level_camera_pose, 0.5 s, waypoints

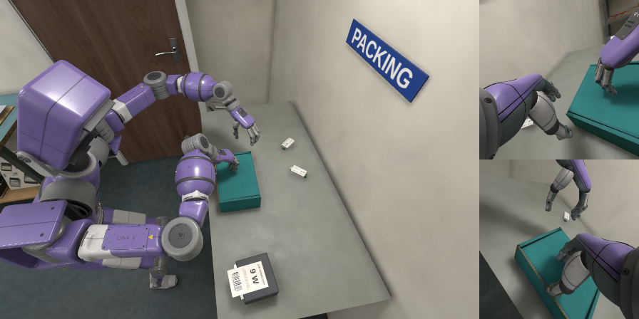R -99 726 529, -9 99 -5, 85 10 52, 56, tips 15 10 124, 21 81 125, 4 82 126, -13 82 122. L -6 692 661, 3 98 -17, -82 12 56, 69, tips 15 -4 125, 21 -89 126, 4 -88 125, -13 -89 122. Base. Camera 848, -3 78 62, 100 4 0
R475682382491599495585510552056t500500500i500500500m500500500r500500500 L499673415503598483418512556069t500500500i500500500m500500500r500500500 B500500500

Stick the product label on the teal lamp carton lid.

R479680352508599506588490547031t500513500i500487500m500486499r500487500 L499673415503598483418512556032t500483500i500523500m500523500r500523500
